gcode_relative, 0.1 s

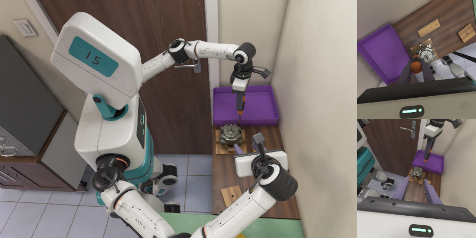R 505 -183 323, -1 77 -63, 100 0 0, 50. L 563 90 236, 0 0 -100, -48 -88 0, 29. Base. Camera 347 -581 970, -6 66 -75, 99 -8 -15

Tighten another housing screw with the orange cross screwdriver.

T2 G91 G1 X-0.1 Y-0.9 Z-0.3 A0.0 B-0.1 C10.7 S0.2
